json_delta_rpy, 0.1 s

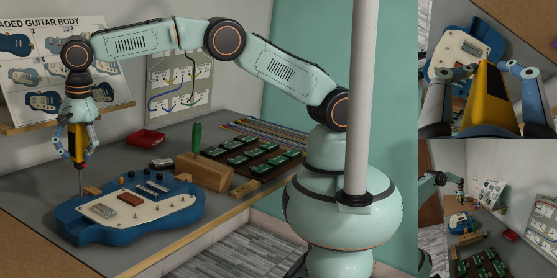R 588 299 163, 0 -1 -100, 91 -42 1, 39, tips 0 -26 145, 26 13 145, -26 13 145. Base. Camera 53 1299 626, 19 -92 -34, -97 -23 7

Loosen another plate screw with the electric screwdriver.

{"arm": {"grip": 0.17}}
